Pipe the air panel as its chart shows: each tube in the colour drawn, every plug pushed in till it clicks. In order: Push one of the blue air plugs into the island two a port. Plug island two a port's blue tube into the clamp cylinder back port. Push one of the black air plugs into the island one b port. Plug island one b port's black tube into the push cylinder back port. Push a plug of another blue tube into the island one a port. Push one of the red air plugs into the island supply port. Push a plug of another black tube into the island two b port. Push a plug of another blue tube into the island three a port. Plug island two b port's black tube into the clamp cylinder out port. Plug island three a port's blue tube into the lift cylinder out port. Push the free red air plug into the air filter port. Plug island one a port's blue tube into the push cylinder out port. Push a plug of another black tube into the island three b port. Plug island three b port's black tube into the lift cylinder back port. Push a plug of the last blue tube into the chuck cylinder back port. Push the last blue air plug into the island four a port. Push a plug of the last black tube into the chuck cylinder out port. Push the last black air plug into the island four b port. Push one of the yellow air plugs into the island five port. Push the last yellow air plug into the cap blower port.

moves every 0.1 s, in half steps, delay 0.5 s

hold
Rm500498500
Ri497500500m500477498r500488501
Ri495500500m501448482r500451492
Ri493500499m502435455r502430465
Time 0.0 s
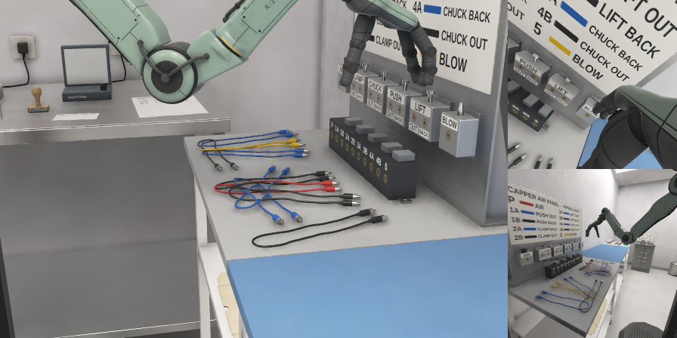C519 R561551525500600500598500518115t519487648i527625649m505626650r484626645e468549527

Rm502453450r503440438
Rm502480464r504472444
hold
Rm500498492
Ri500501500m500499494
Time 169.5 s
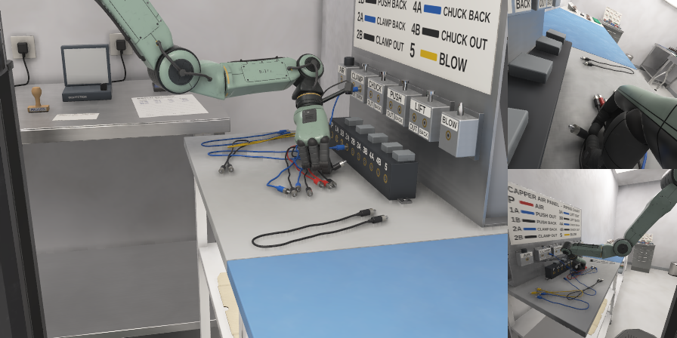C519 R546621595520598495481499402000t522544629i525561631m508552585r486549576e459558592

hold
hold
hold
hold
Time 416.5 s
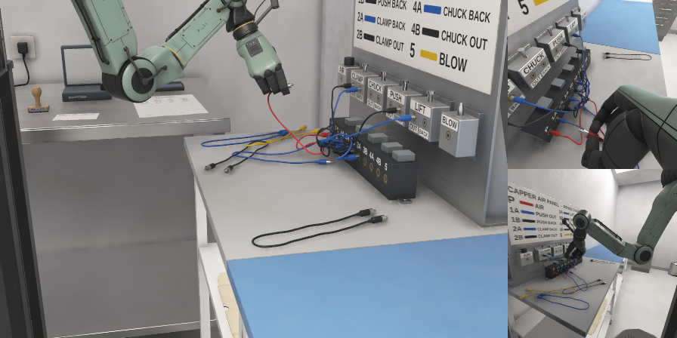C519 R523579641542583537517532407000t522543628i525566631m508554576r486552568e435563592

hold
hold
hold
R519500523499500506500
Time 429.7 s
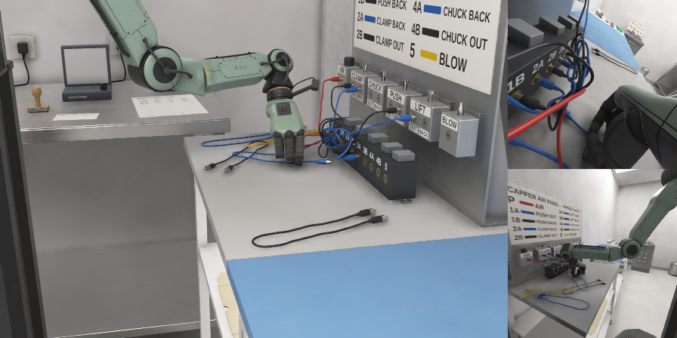C519 R529622614509600500505500400000t523547629i526563631m508552580r487549571e448557596

R462502485
R470504488
R484504493
Rt500505497
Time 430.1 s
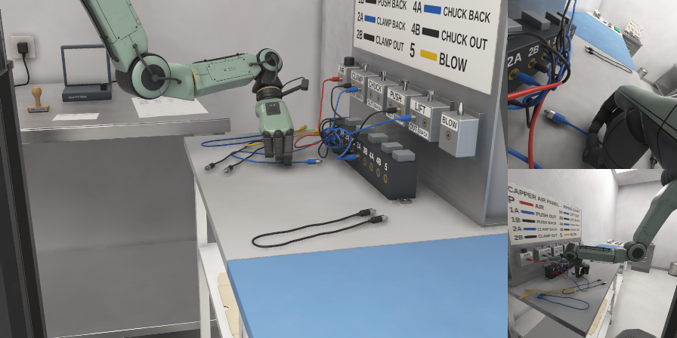C519 R521621611509600499505499400000t522547629i525563631m508553576r487550568e442561592

hold
hold
hold
hold
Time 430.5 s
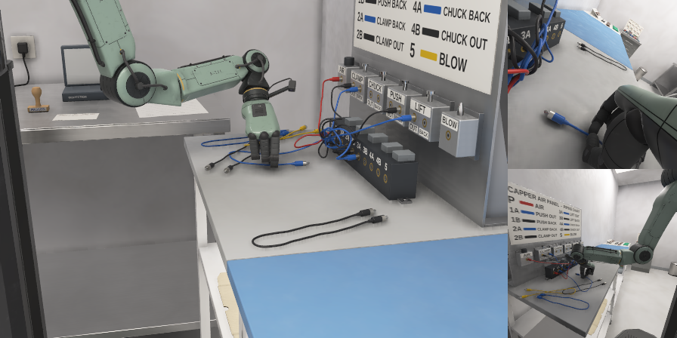C519 R514621607509600499505499400000t523547629i526563631m508554576r486552567e434564587

Rt500502498i500499498m500500503r500499503
Rt500496499i499506499m500499507r501497508
Rt499492500i498510500m500499512r500499508
Rt500491500i499510500m500499510r500497508
Ri499506500r500499506
Rt500498500m500500503
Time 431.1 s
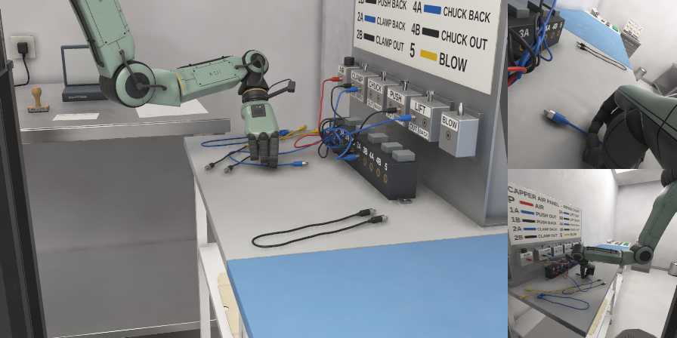C519 R514621607509600499505499400000t523547629i526563631m508554576r486552567e434564587

hold
hold
hold
R516496500502498496500t500497500i499502500
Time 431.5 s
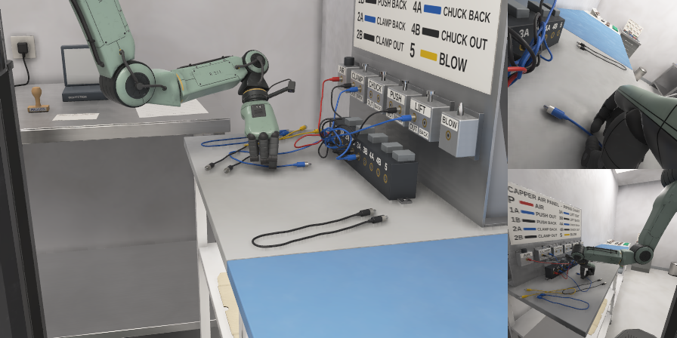C519 R514621607509600499505499400002t522541629i524572631m508552587r486550576e434564587

R533494499502496493500
R546492499504496492500i500502500
R553490499504496489500
R554490497506496488500
R550492498506496488500
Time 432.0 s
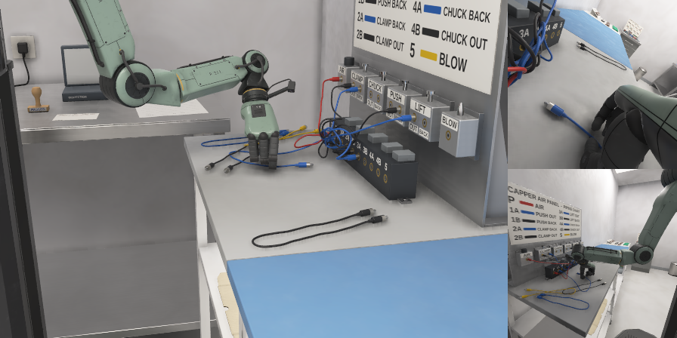C519 R514621607509600499505499400006t522539629i524575630m508552589r487549580e434564587

R539500497502498490500
R524510498502498493500
R511516501
R503516500
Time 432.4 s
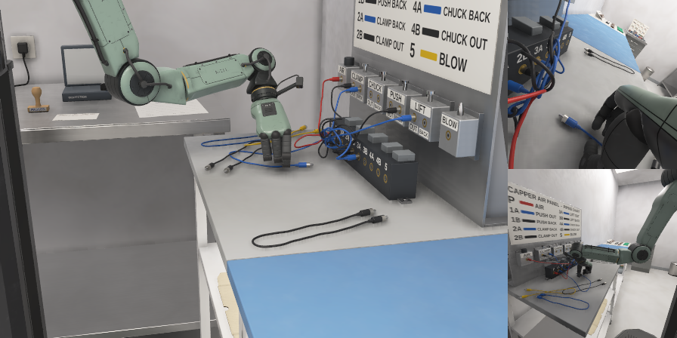C519 R523619607515599502508501400009t522536628i524577630m508552590r487549580e437563588

R500510500
hold
hold
hold
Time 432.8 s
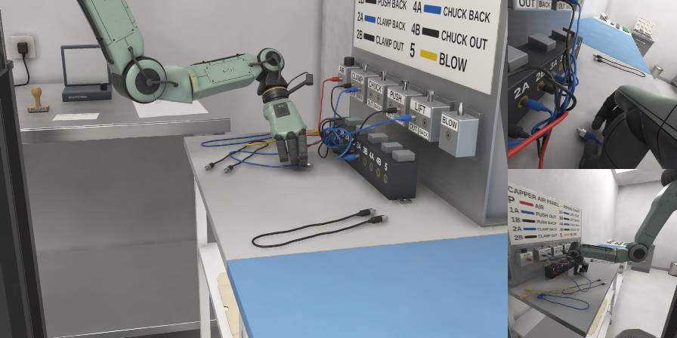C519 R532619607521598506510504401010t522536628i524577630m508552590r487549580e440562588

R500502500
Rt500501500i500499500
Rt500505500i500496500
hold
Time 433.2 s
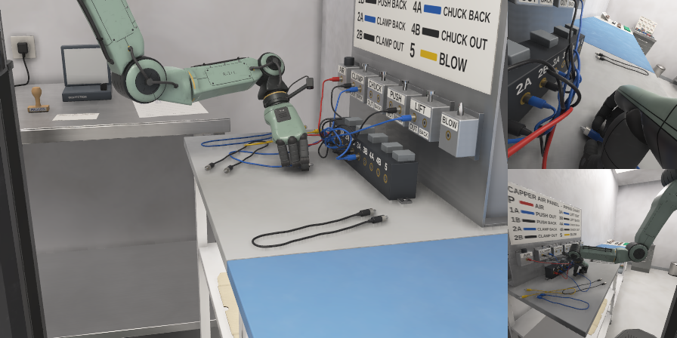C519 R533622607522597506510504401009t522536628i524577630m508552590r487549580e440562588

R500502500i500496500
Ri500496500
Ri500496501
Rt500502500i500496501
Rt500503500i500501500
R500504500t500500499i500499499r500500499
Rt501502498i501497498m500500497r500500497
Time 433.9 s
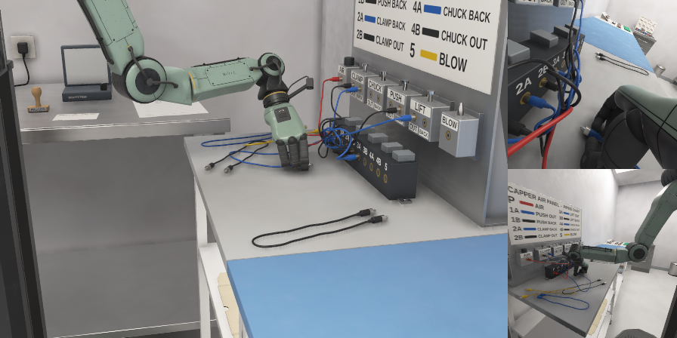C519 R533622607522597506510504401003t522540628i524573630m508552590r487549580e440562588

Rt501504498i501494498m500500496r500500496
Rt501505498
Rt501506498i501495498m500500496r500500497
Rm500500496r500500497
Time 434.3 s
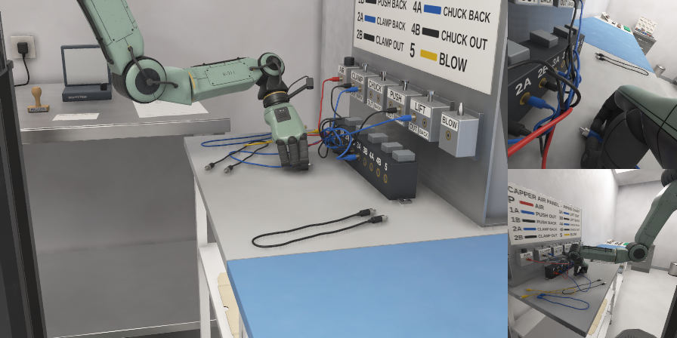C519 R533622607522597506510504401000t522542629i524570631m508552590r487549580e440562588

Rm500500496r500500497
Rm500500496r500501497
Ri500495498m500500496r500501497
R499496498t501508497i501493497r500501497
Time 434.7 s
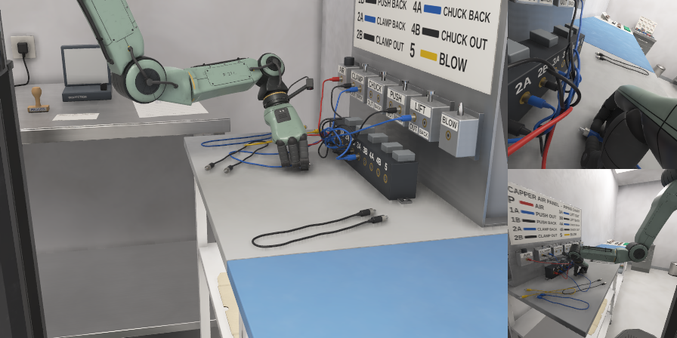C519 R533622607522597506510504401000t522542628i525569629m508552586r487549576e440562588

R492472491t501515493i502487493m500501498r500501498
R489442483t502516492i503485492m500501498r500501498
R487420474t502512494i503488494m500501498r500501498
R492410468500498500500t503514493i503486492m500501498r500501498
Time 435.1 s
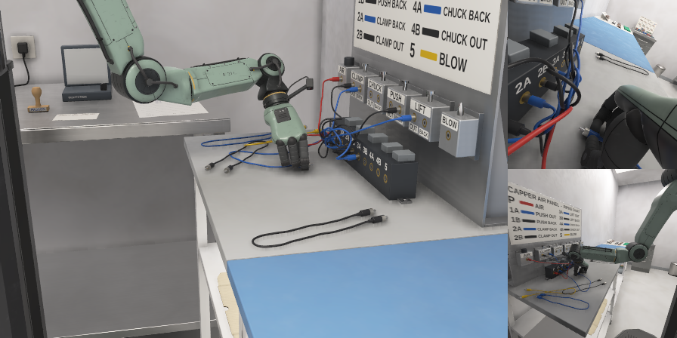C519 R533622607522597506510504401000t523543628i525569629m508552581r487549573e440562588

R502410468t503517492i503484491
R514412466500498500500t503519490i501482489
R531414465499498498500t504521488i502480488
R544420465499498498500
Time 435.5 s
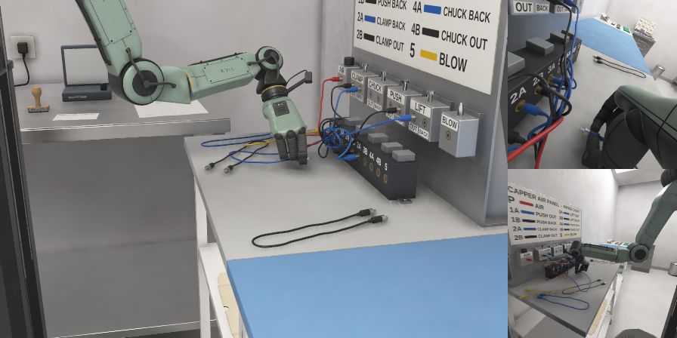C519 R531616605522597506510504401000t522544628i525568630m508553578r486550570e438563586

R555428469500498500500
R567440474t504517491i504483490m500500499r500501499
R579458483500498500500t503513493i502487492m500501498r500501498
R586476492t503509496i502491495
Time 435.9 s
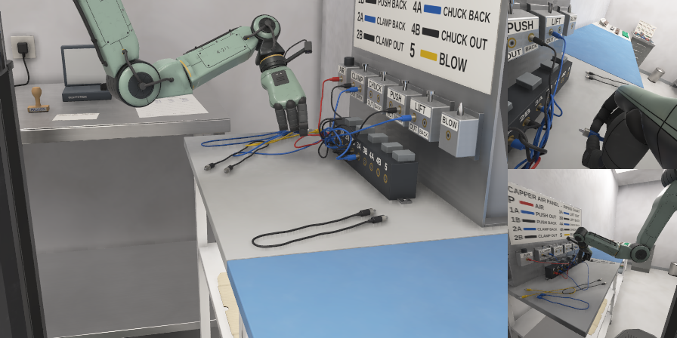C519 R532596598522597507512504401000t521544628i525568630m508554576r486551568e438563584

R584496499t503510495i502490494
R578510504500500497500t503513494i503488493m500499501r500500501
R565520507t503515492i503486491
R553522509t503517491i503484490
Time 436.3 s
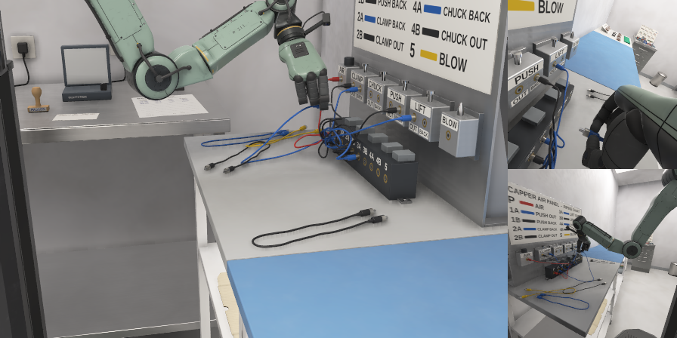C519 R543580591522597507513505401000t522544628i525567630m508554576r486552567e450559586

R539518507t503519489i502482488
R528512506t504521488i503480487
R514508504
R504502502t503517491i503484490
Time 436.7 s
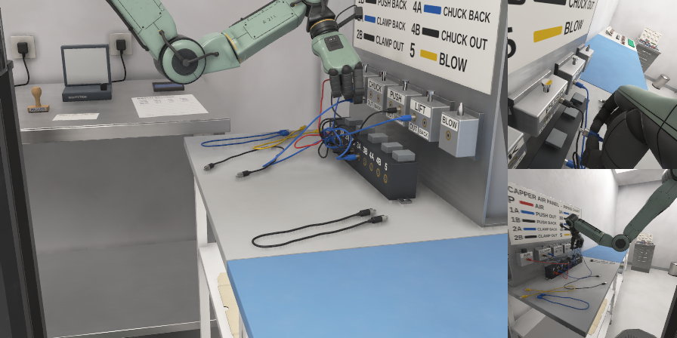C519 R562578591522597508514505401000t522543628i525568630m508555574r486552566e464551589

Rt503513494i503487493m500501499r500500499
Rt502509496i501491495
hold
Rm500499501
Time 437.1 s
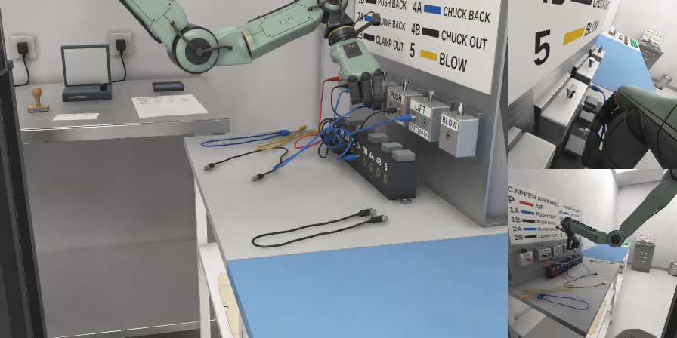C519 R571582592523597508514505401000t522544628i525567630m508554575r486552567e471546590

hold
R500502500500504497500
R503504500501510494500
R503504500501514494500i502491495r500499501
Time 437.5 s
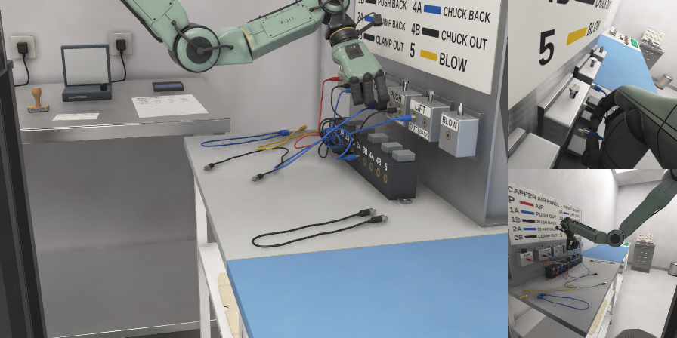C519 R572582592523597508514505401000t522544628i528567630m508555574r486552566e471546590

R503504500501516494500
R503504500499512496500
hold
hold
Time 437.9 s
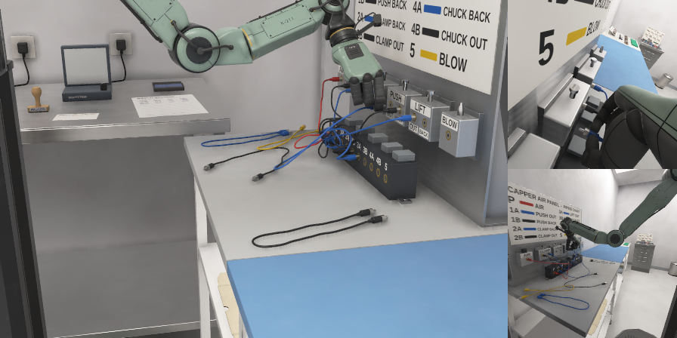C519 R572582592524597508513505401000t522543628i524568630m508554575r486552566e471546590

hold
R502498499501496502500
R504496499501488507500
R507496499501486507500
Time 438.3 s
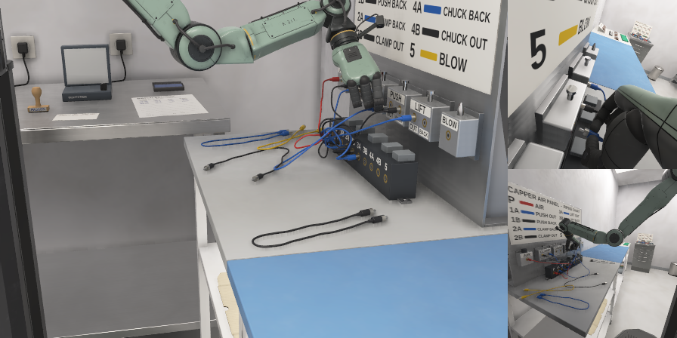C519 R573583592529596505503504400000t522543628i525568630m508554575r486551567e472545591

R510496500501488507500
R510496500
R510496502
R507498502
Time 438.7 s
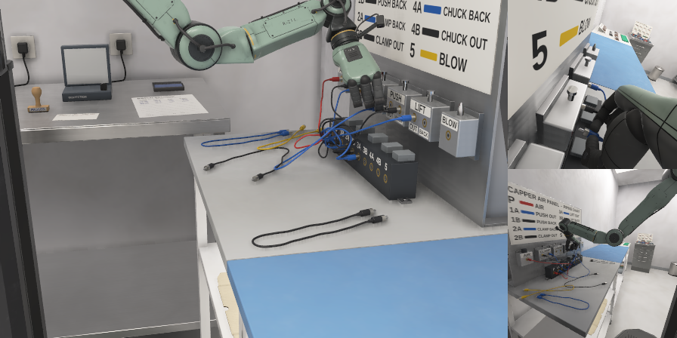C519 R573583592528596506505505400000t522543628i525568630m508554575r486551567e472545591

R507498502
R506498501
Rt503511494i502489493
Rt503514493i502487492
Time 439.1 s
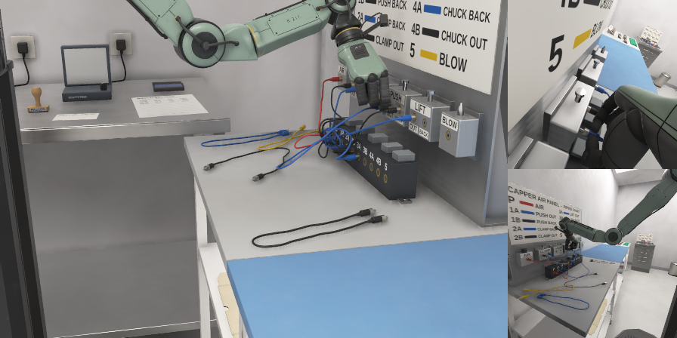C519 R575582592523597508512505401000t522543628i525568630m508554575r486551567e474543591

Rt504516492i503485491
Rt504519490i504482489
Rt504520489i504481488
R503498500t505521488i505480487
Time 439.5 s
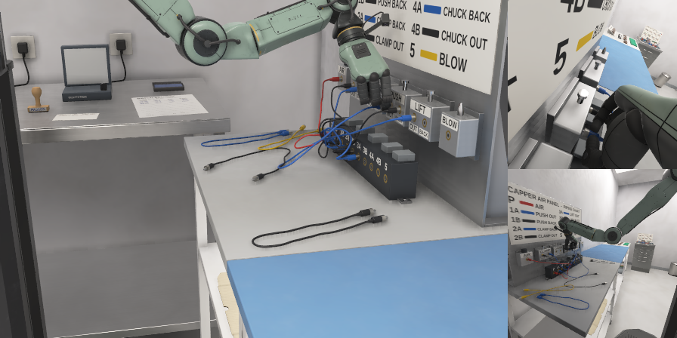C519 R576582593523597508512505401000t522543628i525568630m508554575r486551567e475542591

R504496499
R507496499
R510494500
R514494502
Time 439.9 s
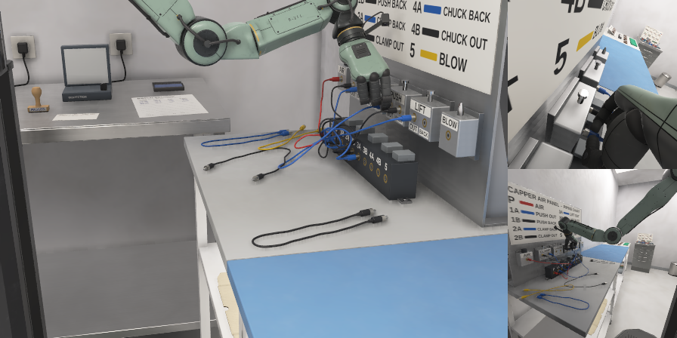C519 R576582593523597508512505401000t522544628i525568630m508554575r486551567e475542591

R517496502
R517496502
R517496502
R520496502
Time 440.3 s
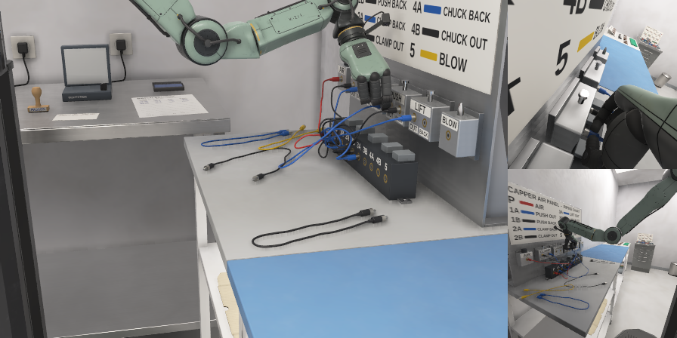C519 R576582593523597508512505401000t522544628i525567630m508554575r486551567e475542591

R522496502
R525496503t505521488
hold
hold
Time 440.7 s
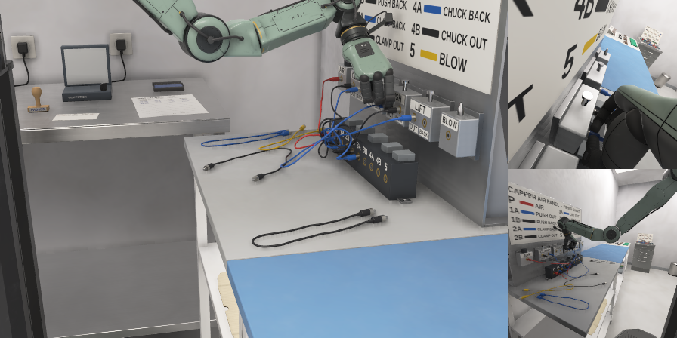C519 R577582593522597508512505401000t521544628i525568630m508554575r486551567e477540592

R520496502
hold
hold
R514496502
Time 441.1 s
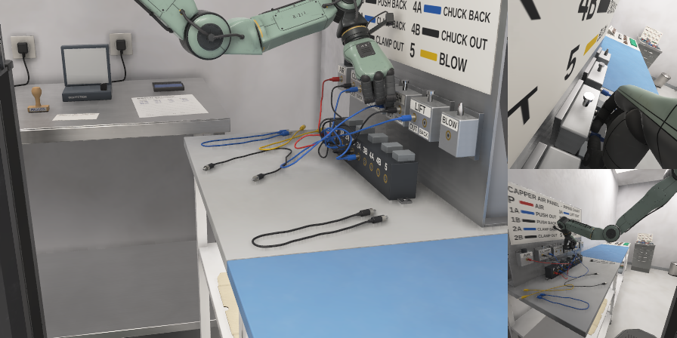C519 R578582593523597507512505401000t519544628i524568631m508554575r486551567e478539592

R504496499t506519490i504482488
R503496497t503509496i502491495
R504496499t499500500i500499500
Rt500499500i500501500
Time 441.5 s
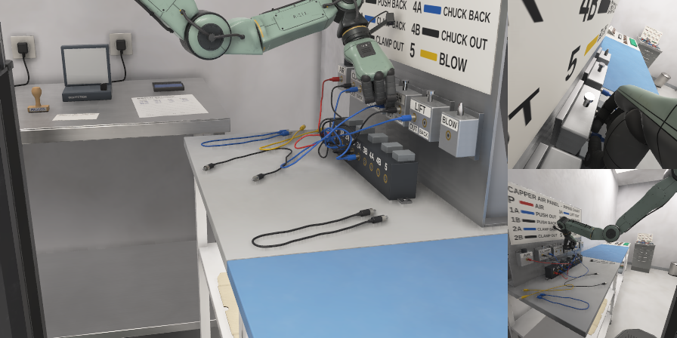C519 R578582593523597507511505401000t518544628i524568631m508554575r486551567e478539592

hold
Rt501500499i500501499
Rt501499499i500502499
Rt501494500i499507500m500499502r500499502
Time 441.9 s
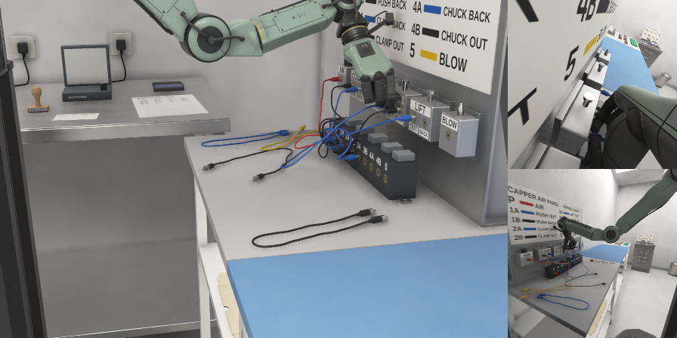C519 R578581593523597508512505401000t518544628i525568631m508554575r486551567e477540592

Rt503493501m500499507r500498506
Rt503495501r500497508
Rt502499501i499504501m500500507r500498508
Rt501501500i499504501m500500507r500499506
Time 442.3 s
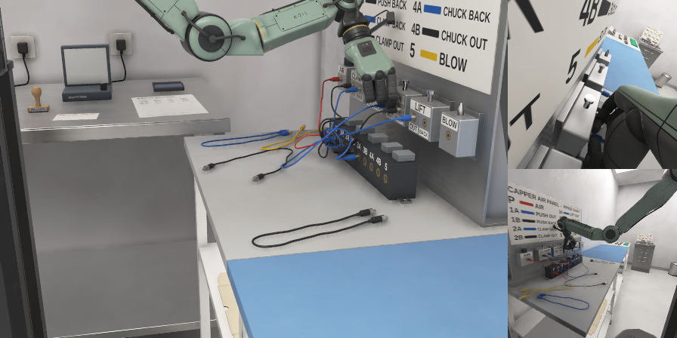C519 R579581593523597508512505401000t518542628i524569631m508554575r486551567e477540592

Rt501501500m500500507r500500504
Ri499504501m500499504
Rm500500502r500500502
Ri499504501r500500501
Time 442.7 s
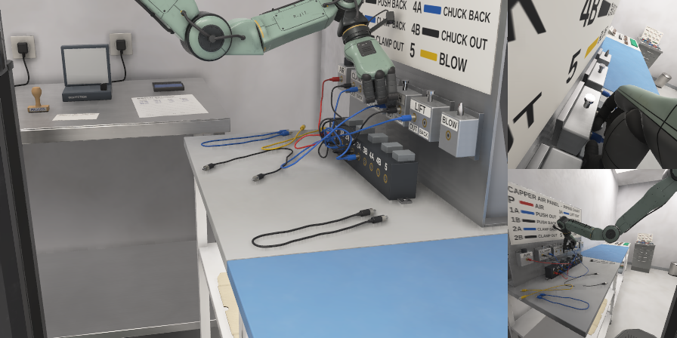C519 R579581593523597508512505401008t521536629i524574630m508553582r487549574e477540592

hold
R499500496t500499500i499506501
R489488493
R477476488
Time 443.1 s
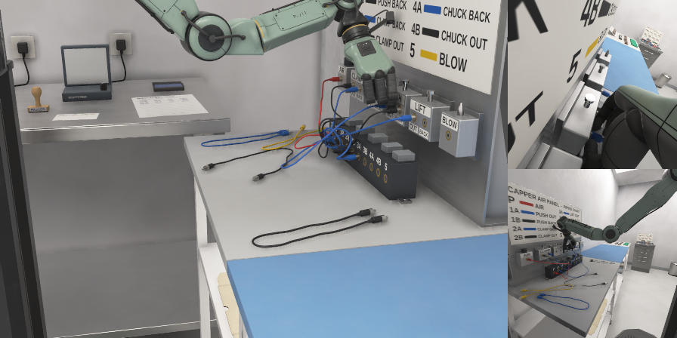C519 R579581594523597507512505401008t522537629i524575630m508552589r487548579e477540592

R451478478500498500500i500501500
R426486469500496500500i500497500
R408498459
R403508450498496501500
R415522435498492504500i500499499
R433534420498490504500
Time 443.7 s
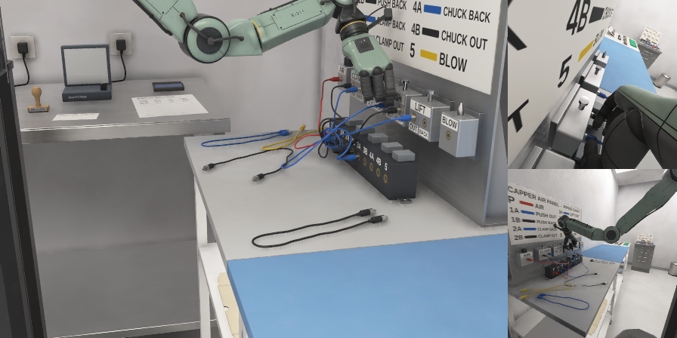C519 R576578592523597508512505401011t522536629i523580631m508552589r487548580e476541591

R458546406498486504500
R477552395495484504500
R486556390495482504500
R491558389494480502500
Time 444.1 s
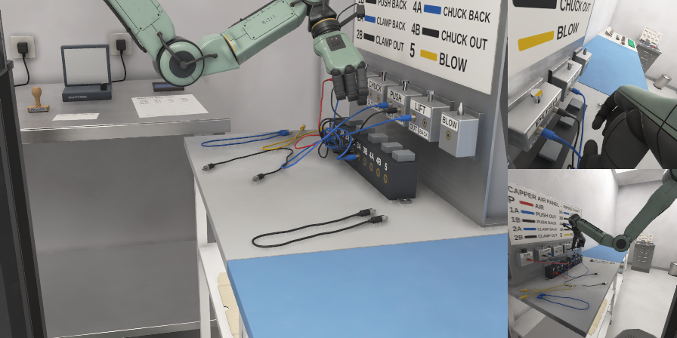C519 R558577583523597508515505401010t522536629i523578631m508552589r487548580e460554585

R493558390494482502500
R497556392496484501500
R507552404496486501500
R516550421497490500500
